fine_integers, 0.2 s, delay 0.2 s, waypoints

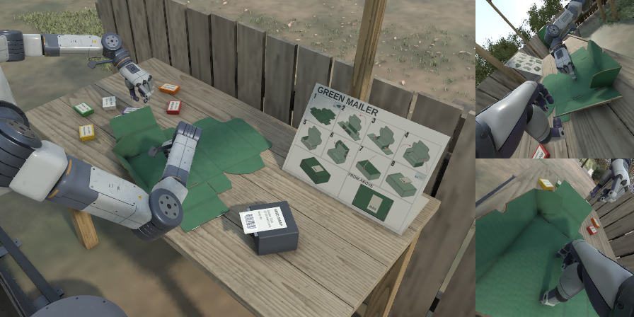R 514 32 15, 2 1 -100, 9 100 1, 59, tips 13 -6 123, 12 93 124, 6 44 73, -10 41 65, -21 39 59. L 550 287 124, 5 -23 -97, -21 95 -24, 19, tips 17 -23 106, 17 -70 107, 6 -43 75, -10 -40 66, -21 -39 59. Base. Camera 28 -958 956, 46 61 -64, 80 -61 -1
51379,3239,1521,1481,31167,132,5888,1288,-554,12342,1192,9298,12445,617,4370,7261,-1019,4058,6450,-2143,3947,5862,55047,28669,12401,-3396,30730,-3736,1869,1695,-2306,10611,1699,-7025,10735,602,-4325,7464,-957,-3983,6647,-2111,-3883,5931,0,0,0

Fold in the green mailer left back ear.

50965,2733,-1257,1530,31377,20,4288,1469,111,12464,1459,9277,12518,619,4374,7199,-1028,4058,6443,-2108,3948,5881,61894,27257,6223,-3405,30755,-3820,1849,1706,-2337,10595,1678,-6977,10747,602,-4330,7500,-977,-4033,6634,-2070,-3887,5936,-10,-17,-5
